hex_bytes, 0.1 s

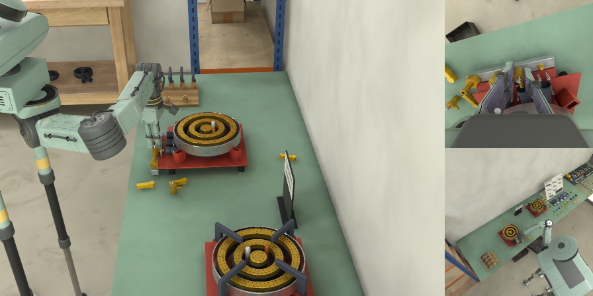R -232 951 1467, 0 100 0, 19 0 98, 18. Base. Camera 1005, -1 56 83, 100 1 0

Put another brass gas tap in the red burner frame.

8008007F68028087FFC42800800800
